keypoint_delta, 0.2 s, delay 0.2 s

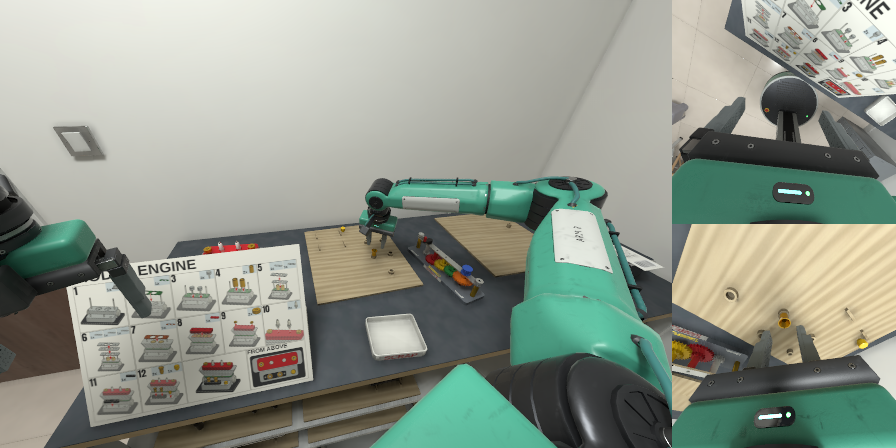R 139 479 614, 7 98 19, -92 -2 39, 37. L -294 240 147, 0 100 0, 85 0 53, 110. Base. Head -32 33. Camera 557, 0 55 84, 100 0 0

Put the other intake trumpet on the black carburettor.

R498516501502498499502500499 L500500500 B500500500
